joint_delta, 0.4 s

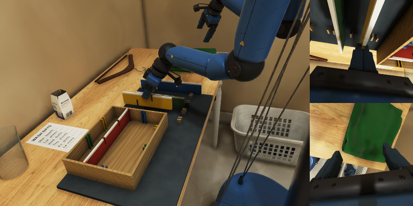R joints 23 -6 120 0 -86 113, 457 -375 231, 44 -18 -88, 59 -68 44, 94. L joints -23 4 84 -17 -63 35, 542 84 96, 50 8 -86, -14 99 1, 5. Torso joints 832. Base. Camera 31 833 616, 45 -72 -53, -87 -49 -9

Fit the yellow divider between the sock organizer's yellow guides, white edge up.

R499500500499500501500 L528479633525399438495 B500500500
